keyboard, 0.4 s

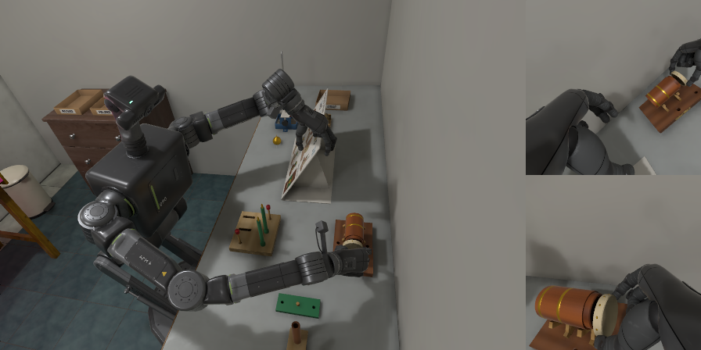R 174 829 582, 17 66 74, 98 -1 -22, 35, tips 14 11 125, 15 77 125, 7 45 63, -10 43 56, -22 42 51. L 86 612 803, 0 100 1, -93 0 37, 67, tips 15 -5 124, 24 -88 125, 6 -88 125, -10 -40 66, -22 -39 60. Base. Camera 925, -8 66 75, 99 12 0

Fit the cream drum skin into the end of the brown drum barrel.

R> d2 s1 j1 x15
